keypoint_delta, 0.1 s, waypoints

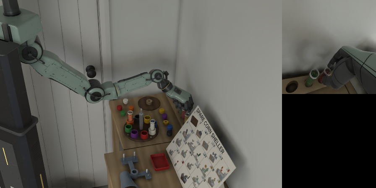R 254 1323 1677, 20 98 6, 90 -16 -42, 20, tips 20 29 148, 20 84 150, 8 52 89, -13 48 80. Base. Camera 1415, 1 59 81, 100 -1 0

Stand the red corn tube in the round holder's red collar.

R500508500509498496491502504t500506500i501490500m500500499r500501499 B500500500
